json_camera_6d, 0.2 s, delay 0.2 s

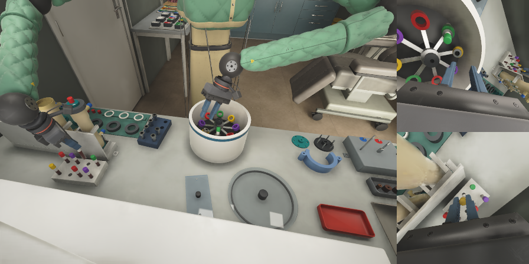R -448 46 663, 18 52 84, 75 48 -45, 15. L 35 -68 739, -39 81 43, -84 -13 -53, 32. Base. Camera 1429, 1 -70 -72
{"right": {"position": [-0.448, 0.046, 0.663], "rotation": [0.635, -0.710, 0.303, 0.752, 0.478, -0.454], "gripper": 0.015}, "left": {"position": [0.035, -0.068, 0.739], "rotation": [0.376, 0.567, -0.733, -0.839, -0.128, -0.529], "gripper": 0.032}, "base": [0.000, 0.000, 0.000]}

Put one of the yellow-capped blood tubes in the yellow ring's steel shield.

{"right": {"position": [-0.399, 0.005, 0.625], "rotation": [0.646, -0.684, 0.339, 0.750, 0.488, -0.446], "gripper": 0.000}, "left": {"position": [-0.001, -0.093, 0.738], "rotation": [0.625, 0.567, -0.537, -0.699, 0.099, -0.708], "gripper": 0.032}, "base": [0.000, 0.000, 0.000]}
